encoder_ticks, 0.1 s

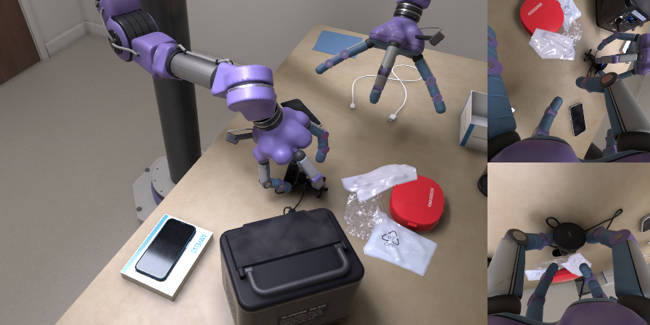R joints 34 4 67 59 -104 -42, 742 -193 58, 26 39 -88, 21 87 44, 78, tips 0 -50 179, 55 2 179, 0 47 178, -46 0 178. L joints 45 -4 59 70 -111 154, 756 48 148, 14 -61 -78, 30 -73 62, 46, tips 0 33 179, 146 0 157, 0 -33 179, -146 0 157. Camera 1114 -759 736, -50 51 -70, 71 70 0
2439,2093,2808,2723,865,1571,78,0,-50,179,55,2,179,0,47,178,-46,0,178,2557,1997,2716,2843,781,3801,46,0,33,179,146,0,157,0,-33,179,-146,0,157

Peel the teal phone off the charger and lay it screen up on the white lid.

2457,2122,2777,2777,838,1509,61,0,-46,177,48,-1,177,0,44,177,-43,0,177,2558,1997,2716,2843,780,3801,45,0,33,179,146,0,157,0,-32,179,-146,0,157
